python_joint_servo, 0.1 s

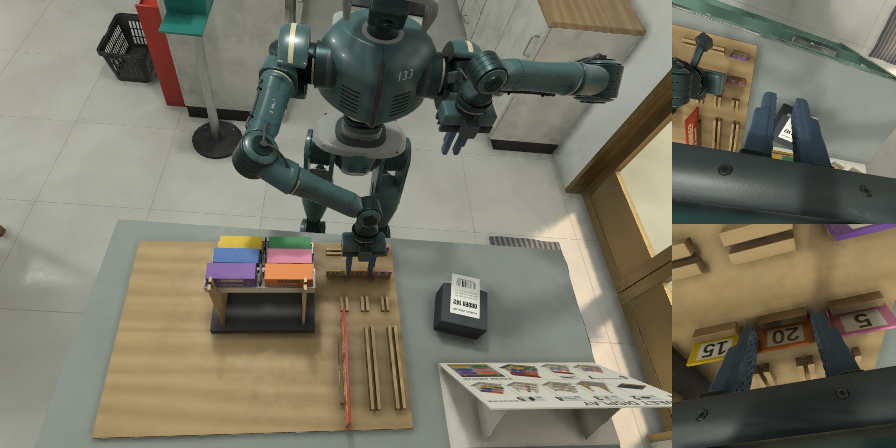R joints 88 11 -115 96 -112 63 -91, 448 4 40, 26 2 -96, -8 100 0, 49. L joints 132 49 -93 122 -51 99 -100, 300 168 385, -1 -1 -100, -8 100 -1, 16. Torso joints 493. Base. Camera 984 -133 1086, -54 5 -84, -3 100 9
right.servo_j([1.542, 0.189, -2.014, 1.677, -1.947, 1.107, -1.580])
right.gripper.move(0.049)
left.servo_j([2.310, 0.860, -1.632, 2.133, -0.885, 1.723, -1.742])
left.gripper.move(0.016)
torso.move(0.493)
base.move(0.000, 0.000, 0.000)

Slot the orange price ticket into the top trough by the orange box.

right.servo_j([1.567, 0.197, -1.999, 1.697, -1.925, 1.125, -1.584])
right.gripper.move(0.039)
